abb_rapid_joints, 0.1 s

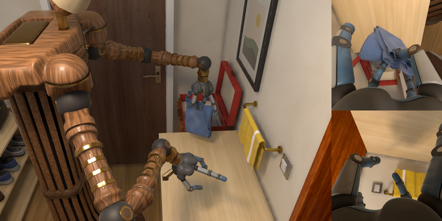R joints 70 67 -124 134 8 -75 27, 594 -227 289, 67 -1 -74, 43 81 39, 57, tips 0 -38 179, 146 0 157, 0 38 179, -146 0 158. L joints 57 64 -85 103 67 -99 82, 666 294 344, 0 -4 -100, -78 -63 2, 12, tips 0 29 176, 116 0 177, -4 -3 173, -116 0 177. Torso joints 548. Base. Camera 381 -1128 1341, 4 81 -58, 100 -5 -1
T_ROB_R: MoveAbsJ [69.9,66.6,-124.1,133.6,7.7,-74.7,26.7], vmax, fine, tool0;
T_ROB_R: g_MoveTo 56.8;
T_ROB_R: Set_thumb [0.0,-38.2,179.0];
T_ROB_R: Set_index [146.1,0.0,157.3];
T_ROB_R: Set_middle [-0.1,38.3,178.8];
T_ROB_R: Set_ring [-145.8,0.0,157.6];
T_ROB_L: MoveAbsJ [56.7,63.7,-84.6,103.1,66.6,-98.9,81.8], vmax, fine, tool0;
T_ROB_L: g_MoveTo 12.1;
T_ROB_L: Set_thumb [0.0,28.6,176.2];
T_ROB_L: Set_index [116.1,0.0,177.0];
T_ROB_L: Set_middle [-3.9,-3.1,173.4];
T_ROB_L: Set_ring [-116.1,0.0,176.5];
Set_torso [548.4];
Set_base [0.0,0.0,0.0];

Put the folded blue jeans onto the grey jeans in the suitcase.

T_ROB_R: Set_thumb [0.0,-38.8,178.9];
T_ROB_R: Set_index [145.6,0.0,157.9];
T_ROB_R: Set_middle [-0.2,38.5,178.8];
T_ROB_R: Set_ring [-145.8,0.0,157.7];
T_ROB_L: MoveAbsJ [59.5,64.8,-85.2,102.1,67.8,-98.1,73.1], vmax, fine, tool0;
T_ROB_L: g_MoveTo 0.0;
T_ROB_L: Set_thumb [0.0,12.5,167.5];
T_ROB_L: Set_index [115.7,0.0,177.2];
T_ROB_L: Set_middle [0.4,17.7,157.3];
T_ROB_L: Set_ring [-116.1,0.0,176.4];
Set_base [0.0,-0.1,0.0];
